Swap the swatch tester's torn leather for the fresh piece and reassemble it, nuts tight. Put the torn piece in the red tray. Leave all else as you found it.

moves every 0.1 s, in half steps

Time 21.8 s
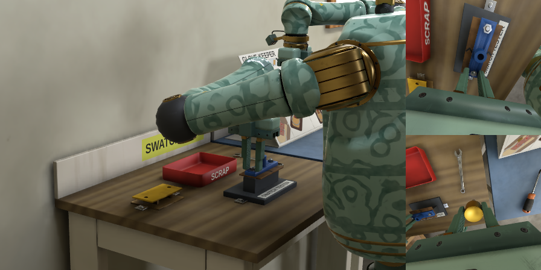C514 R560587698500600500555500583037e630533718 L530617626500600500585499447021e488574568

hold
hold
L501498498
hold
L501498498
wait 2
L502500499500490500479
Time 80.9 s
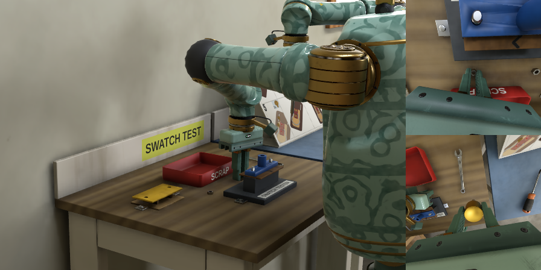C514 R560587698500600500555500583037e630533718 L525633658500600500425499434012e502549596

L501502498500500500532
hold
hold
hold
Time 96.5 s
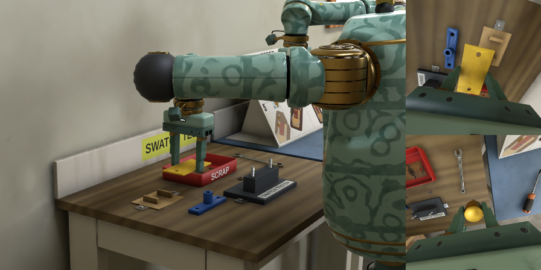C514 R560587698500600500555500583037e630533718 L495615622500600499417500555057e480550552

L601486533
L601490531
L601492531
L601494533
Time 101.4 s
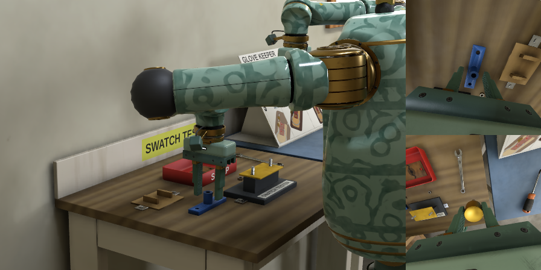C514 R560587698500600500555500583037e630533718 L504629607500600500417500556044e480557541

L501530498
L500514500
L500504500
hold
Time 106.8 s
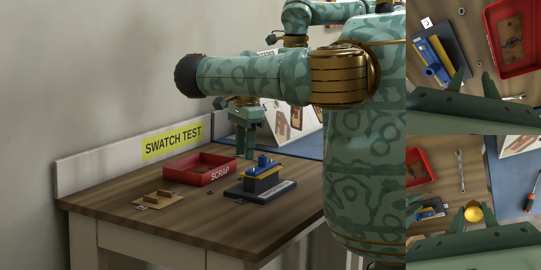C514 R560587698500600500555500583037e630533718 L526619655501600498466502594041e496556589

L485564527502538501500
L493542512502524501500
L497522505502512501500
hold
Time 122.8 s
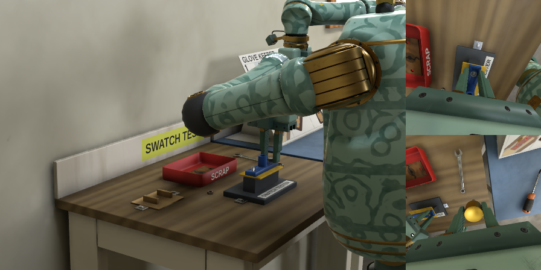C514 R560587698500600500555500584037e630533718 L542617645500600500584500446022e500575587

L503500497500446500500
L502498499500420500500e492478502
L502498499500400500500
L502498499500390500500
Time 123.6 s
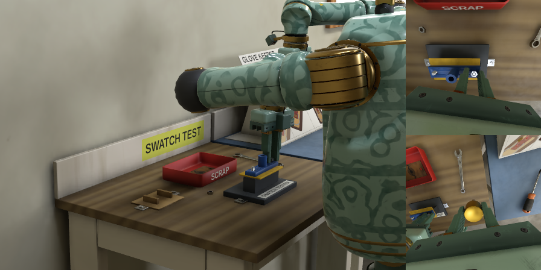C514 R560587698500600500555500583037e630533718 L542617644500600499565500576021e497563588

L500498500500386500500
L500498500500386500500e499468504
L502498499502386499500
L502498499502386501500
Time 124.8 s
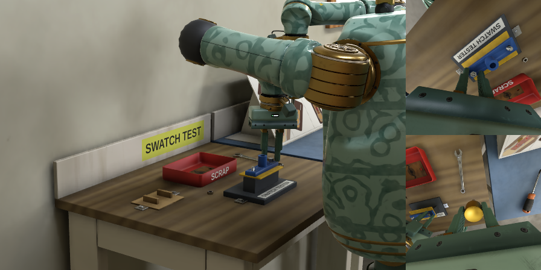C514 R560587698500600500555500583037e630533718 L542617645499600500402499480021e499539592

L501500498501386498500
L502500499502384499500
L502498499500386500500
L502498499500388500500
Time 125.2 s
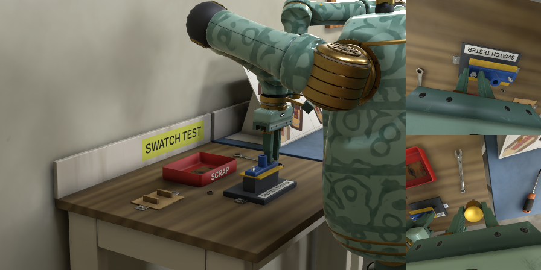C514 R560587698500600500555500583037e630533718 L542617645500600499450499414021e502530594

L500498500502406499500
L499498498502430499500
L499498498500462500500
L501500498500486500500
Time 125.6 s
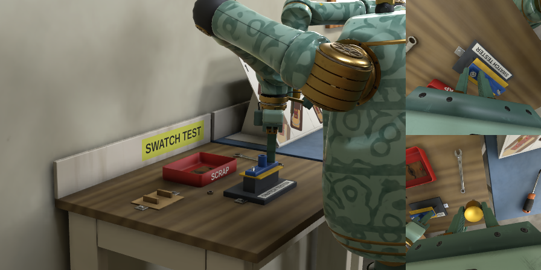C514 R560587698500600500555500583037e630533718 L542617645499600499491499400021e505524595

hold
hold
L500498500500510500479
L500498500500524500500
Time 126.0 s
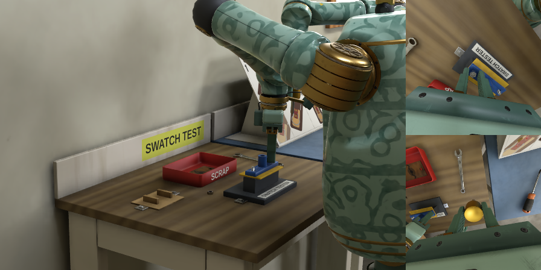C514 R560587698500600500555500583037e630533718 L542617645500600500486500401013e505525595

L500498500500552500500
L501500498500580500500
L501500498500602500500
L499500498498610501500
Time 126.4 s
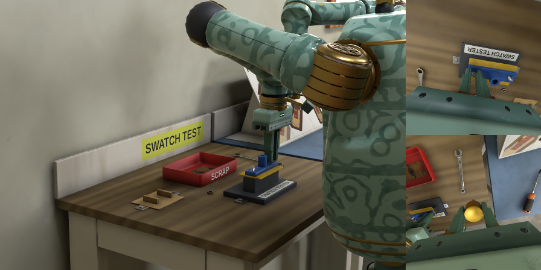C514 R560587698500600500555500583037e630533718 L542617645500600500432500427012e502530593

L499500498498614501500
L500500500498612501500
L502500499498614501500
L502500499500614500500
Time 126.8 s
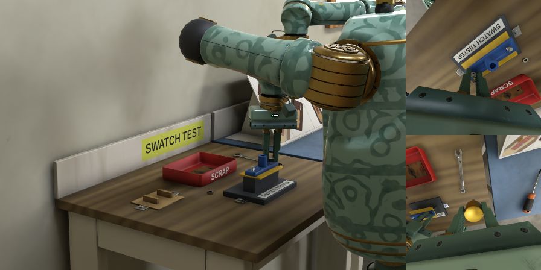C514 R560587698500600500555500583037e630533718 L542617644500600500400500500012e499539592

L502500499500614500500e490546495
L502500499498614501500
L502500499498614501500
L502500499500614500500
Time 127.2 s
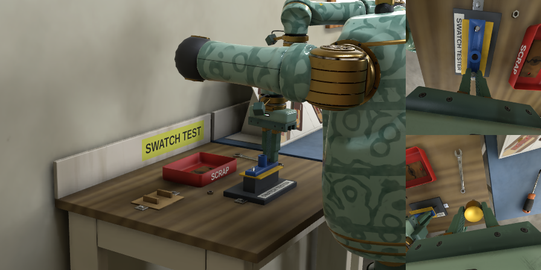C514 R560587698500600500555500583037e630533718 L542617645500600500433500574012e497547590

L501500498500614500500
L503500497498614501500e498542494
L503500497498614501500
L503500497498614501500
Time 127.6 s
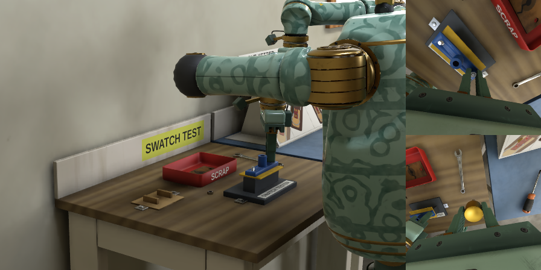C514 R560587698500600500555500583037e630533718 L542617645500600500509500600012e496555589

L503502497498614499500
L503502497498614499500
L503502495498614501500e505540496
L503502495498614501500
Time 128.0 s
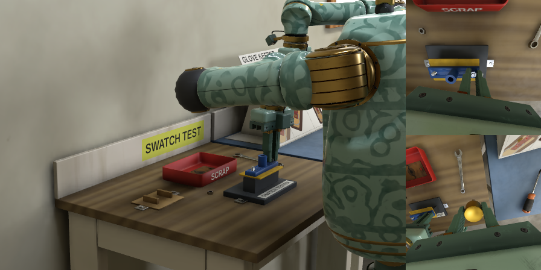C514 R560587698500600499555500583037e630533718 L542617645500600500580500560012e497563588

L503502495498614501500
L503502495498614499500
L502502493498614499500e513540496
L500502494498612501500
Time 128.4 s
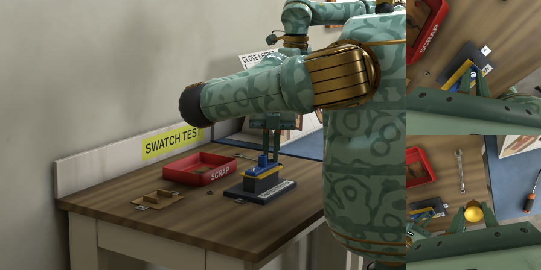C514 R560587698500600499555500583037e630533718 L542617645500600500598500482012e499571587

L500502494498594501500
L500502494498572501500
L500502494498542501500
hold
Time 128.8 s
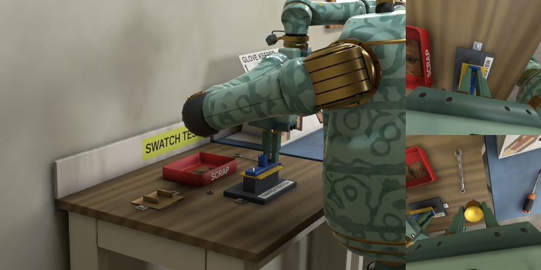C514 R561587698500600500555500583037e630533718 L543617645500600501581500442012e500575587

hold
hold
L500502494498490501510
L501502496498474501509e499496502
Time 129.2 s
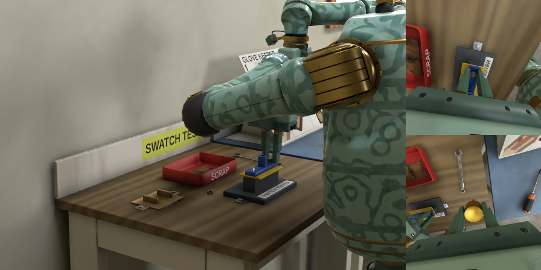C514 R560587698500600500555500583037e630533718 L542617645500600500584500445022e500575587

L501502496498446501500
L502498499498418501500
L502498499500398500500
L502498499500390500500e490468503
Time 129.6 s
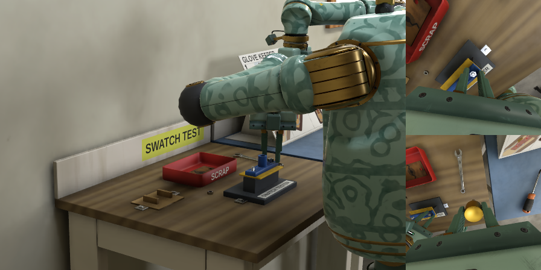C514 R560587698500600500555500583037e630533718 L543617645500600499600500504021e499570588

L499498498502388501500
L500498500502388501500
L502498499500388500500
L502498499499386498500e495466504
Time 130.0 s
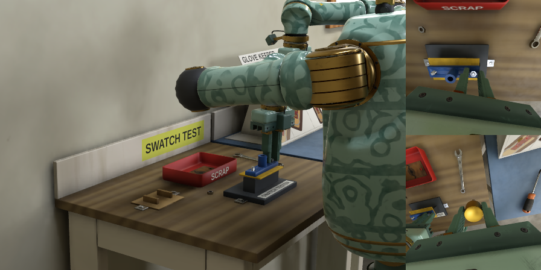C514 R560587698500600500555500583037e630533718 L543617645500600499565501576021e497563589

L501498498502386499500
L499498498502386499500
L500498500500386500500
L500498500500388500500
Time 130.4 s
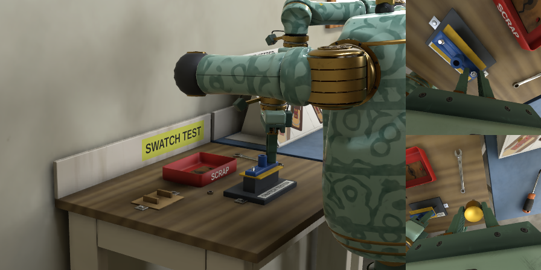C514 R560587698500600500555500583037e630533718 L542617645500600500488500599021e496555589

L502500499500386500500e502468506
L502500499500386500500
L502498499500386500500
L502496499502386499500
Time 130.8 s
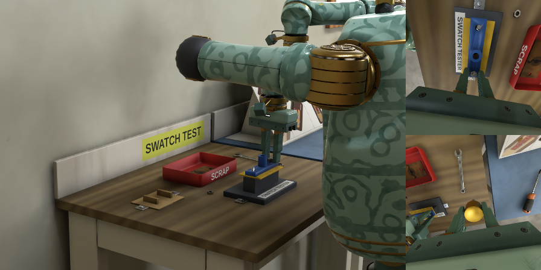C514 R560587698500600500555500583037e630533718 L543617645500600499419500558021e497547591

L501498498502386499500
L499498498502386499500
L500498500500386500500
L502498499500386500500e510468505
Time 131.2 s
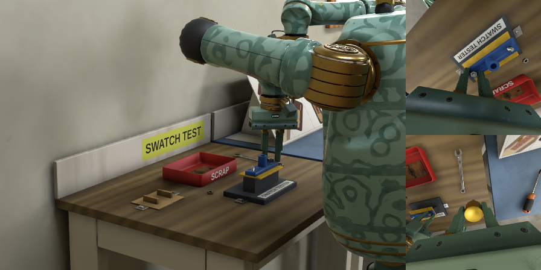C514 R560587698500600500555500583037e630533718 L543617645500600499402499479021e499538592

L502498499502388499500
L501498498502386499500
L500498500502386499500
L500498500500390500500
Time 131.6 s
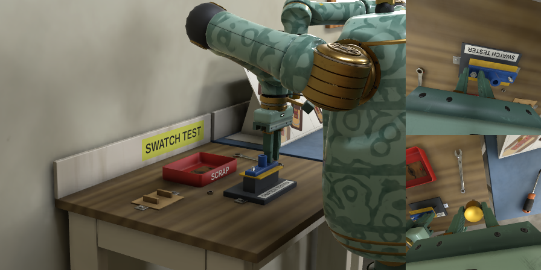C514 R560587698500600500555500583037e630533718 L543617645500600500449500414021e502531593

L502500499499406498500
L502500499502430499500
L499498498502460499500
L499498498500486500500
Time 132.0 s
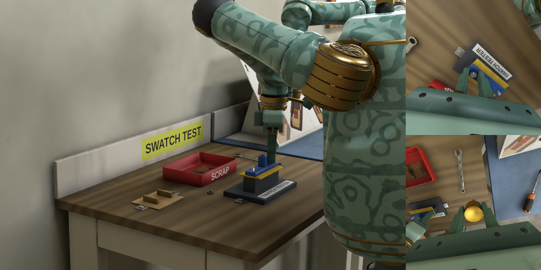C514 R560587698500600500555500583037e630533718 L542617645500600500491500400021e505525595

hold
hold
L502498499500510500479
L501498498500524500500
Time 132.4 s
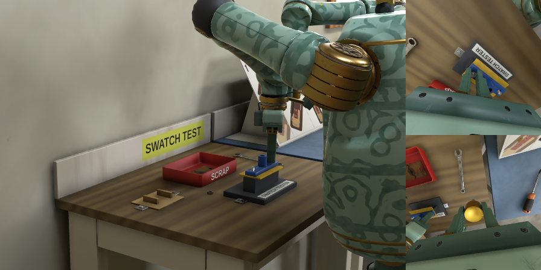C514 R560587698500600500555500583037e630533718 L542617645500600499486499401012e505525595

L502500499500552500500
L502500499500580500500
L502500499500600500500
L502500499500612500500
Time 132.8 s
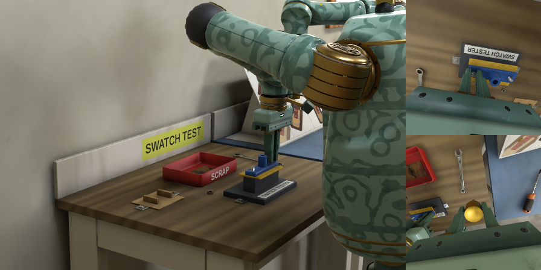C514 R560587698500600500555500583037e630533718 L542617644500600500432500426012e502531593

L502500499500614500500
L502500499498614501500
L502500501498614501500
L502500501498614501500
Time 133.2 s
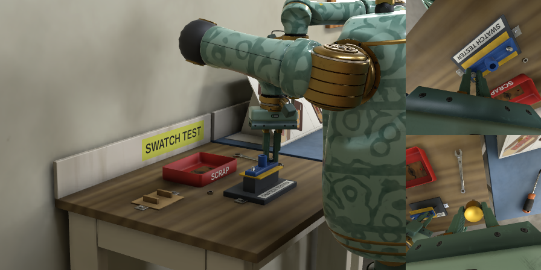C514 R560587698500600500555500583037e630533718 L542617644499600499400499500012e499539592

L502500501500614500500
L502500501499616498500
L504500501499616498500e494548495
L504500501499614498500
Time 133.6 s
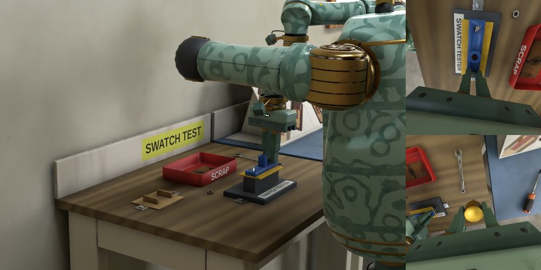C514 R560587698500600500555500583037e630533718 L542617645499600499433500574012e497547590

L504500499499614498500
L504500499500614500500
L504500499500616500500
L506502498498614499500e503544497
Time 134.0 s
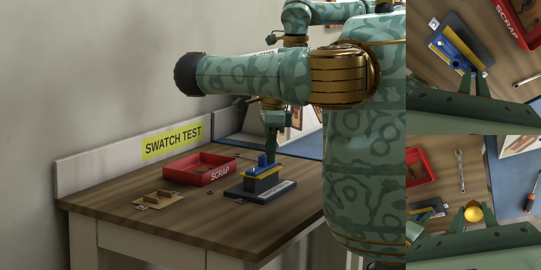C514 R560587698500600500555500583037e630533718 L542617645500600500509500600012e496555589

L506502498498614499500
L505502496498616499500
L505502496498614499500
L505502496498616499500
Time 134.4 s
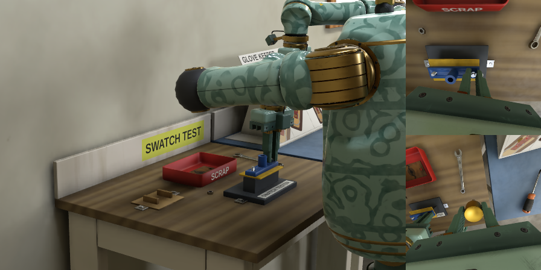C514 R560587698500600500555500583037e630533718 L542617645500600500580501561012e497563588

L505502494498616499500e509542495
L503502495498614499500
L503502495498614499500
L503502495498612501500e513540496
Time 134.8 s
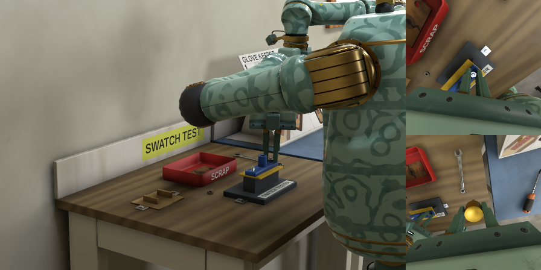C514 R561587698500600500555500583037e630533718 L542617645500600500598500483012e499571588

L503502495498594501500
L503502495498572501500
L501502496498542499500
hold
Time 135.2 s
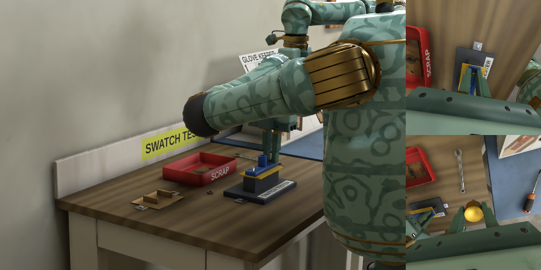C514 R560587698500600500555500583037e630533718 L543617645500600500581500442012e501576587

hold
hold
L500502494498490501510
L500502494498476501509
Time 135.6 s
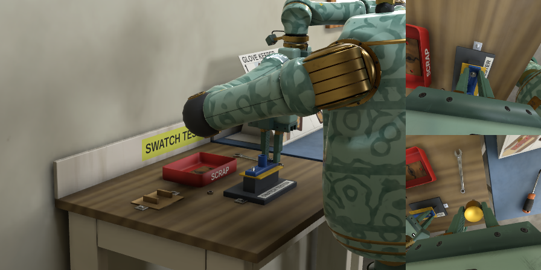C514 R560587698500600500555500583037e630533718 L543617645500600500584500446022e501576587

L501500496500446500500
L502500499500420500500
L500498500500400500500e490472503
L500498500500390500500
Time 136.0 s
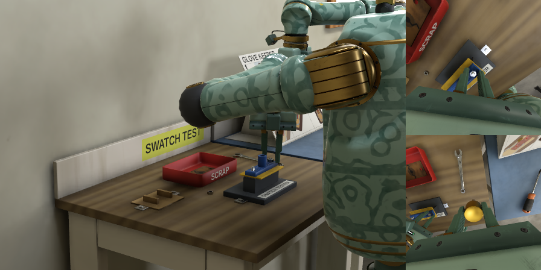C514 R560587698500600500555500583037e630533718 L543617645500600499600500503021e499571588

L502500499502386499500
L500498500502386501500
L499498498500386500500e493466504
L500498500500386500500
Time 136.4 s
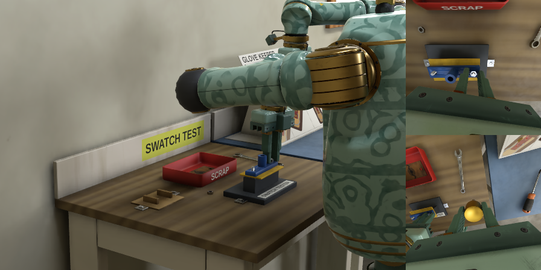C514 R560587698500600500555500583037e630533718 L542617645500600500565500576021e497563588

L502498499500386500500
L502498499502388499500
L501498498502386499500
L499498498500386500500e499468504
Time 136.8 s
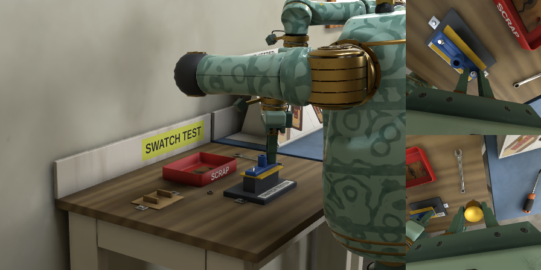C514 R560587698500600500555500583037e630533718 L543617645500600500487500599021e496555589

L500498500500386500500
L502500499500388500500
L502498499502386499500
L502498499502386499500
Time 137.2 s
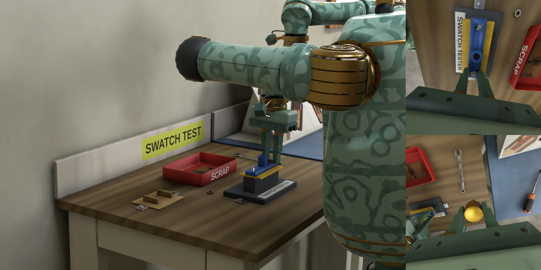C514 R560587698500600500555500583037e630533718 L543617645500600500419500558021e497547591

L499498498500386500500
L499498498500386500500
L502498499502386499500e510468507
L502498499502388499500
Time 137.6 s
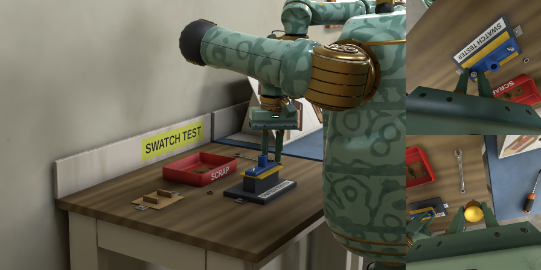C514 R560587698500600500555500583037e630533718 L543617645500600500402500479021e499539592

L500498500502386499500
L500500500500386500500
L502500499499386498500
L501498498502388499500
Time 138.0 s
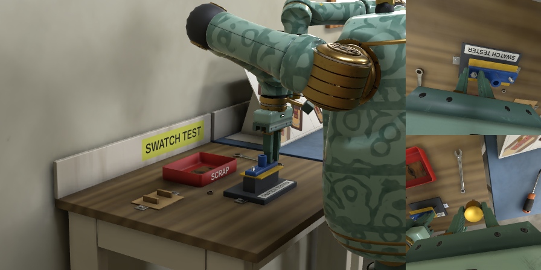C514 R560587698500600500555500583037e630533718 L543618645500600499450499414021e502531594

L501498498502406499500
L502498499500430500500
L500498500500460500500
hold
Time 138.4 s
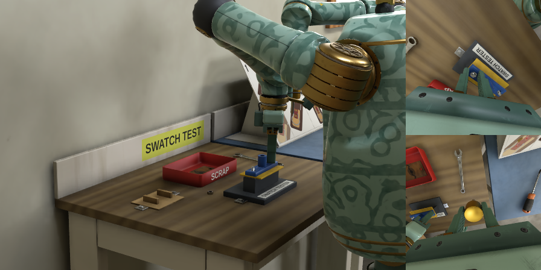C514 R560587698500600500555500583037e630533718 L542617645500600499491499400021e505525595

hold
hold
L502500499500508500479
L502500499500522500500
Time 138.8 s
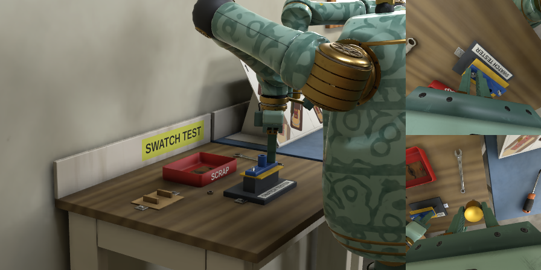C514 R560587698500600500555500583037e630533718 L542617645500600499486499401012e505525595

L500498500500548500500
L500498500500574500500
L500500500500594500500
L500500500500602500500
